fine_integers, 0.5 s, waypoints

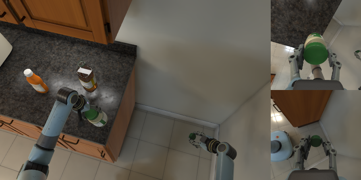R 496 -194 926, 37 52 -77, 91 -37 19, 35. L 424 341 1076, 12 -24 -96, 43 -86 27, 69. Camera 122 27 2039, 45 13 -88, 28 -96 0
49584,-19449,92564,-22419,-16108,-9510,3494,42413,34100,107611,27983,6598,959,6926

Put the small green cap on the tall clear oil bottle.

49592,-19466,92613,-22444,-16092,-9385,2380,38493,42931,105612,30520,5309,558,5566
